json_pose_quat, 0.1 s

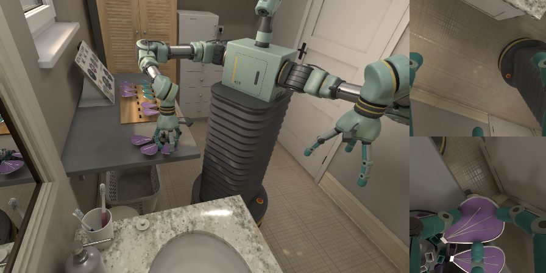R 499 -85 61, 10 15 -98, 99 1 10, 52, tips 0 -32 146, 31 17 146, -30 17 146. L 373 478 275, 0 0 -100, 40 -91 0, 142, tips 0 82 147, 71 -41 147, -71 -41 147. Base. Camera 985 470 645, -65 -50 -58, -65 75 9
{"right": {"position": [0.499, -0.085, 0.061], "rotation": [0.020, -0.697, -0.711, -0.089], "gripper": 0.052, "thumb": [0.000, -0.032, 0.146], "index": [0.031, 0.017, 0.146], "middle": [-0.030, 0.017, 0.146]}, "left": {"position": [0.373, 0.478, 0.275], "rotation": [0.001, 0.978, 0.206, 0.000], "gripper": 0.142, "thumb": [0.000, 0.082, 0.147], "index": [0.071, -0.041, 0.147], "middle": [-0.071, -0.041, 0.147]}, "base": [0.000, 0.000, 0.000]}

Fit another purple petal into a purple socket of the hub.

{"right": {"position": [0.499, -0.085, 0.055], "gripper": 0.038, "thumb": [0.000, -0.024, 0.143], "index": [0.017, 0.010, 0.142], "middle": [-0.017, 0.010, 0.141]}, "left": {"rotation": [0.000, 0.978, 0.206, 0.000]}}
